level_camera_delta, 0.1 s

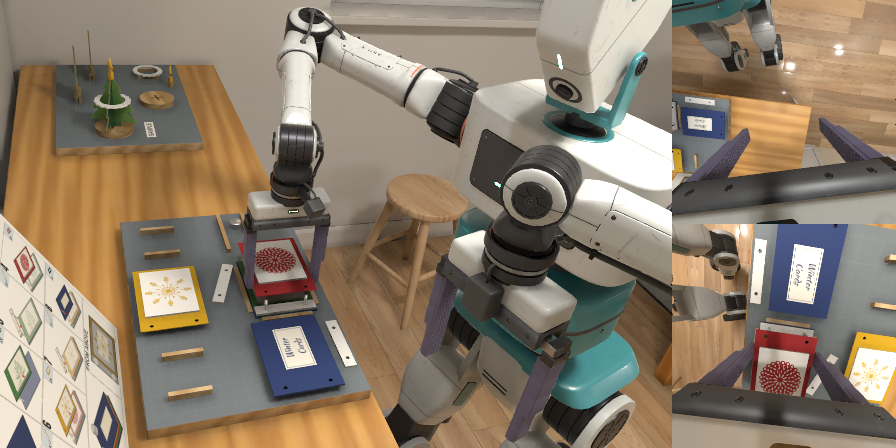R -5 721 907, 0 100 0, -95 0 -33, 107. L 221 532 511, 0 100 0, 57 0 -82, 128. Base. Camera 792, 7 55 83, 99 -12 0

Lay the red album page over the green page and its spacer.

R502506493500500500495 L500500500
